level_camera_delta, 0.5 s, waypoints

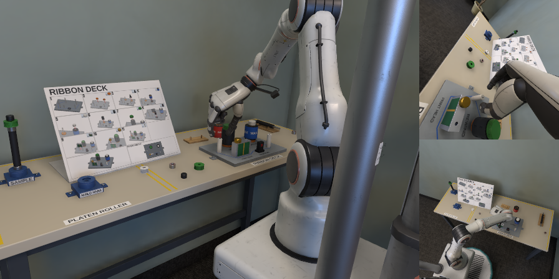R 59 351 1138, -13 96 26, -90 -1 -43, 29, tips 21 31 177, 21 100 178, 9 62 98, -14 58 86, -31 57 78. Base. Camera 450, 2 32 95, 100 -5 0

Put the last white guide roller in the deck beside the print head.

R512437471500501500502t500499500i500502500m500500506r500499506l500500504 B500500500
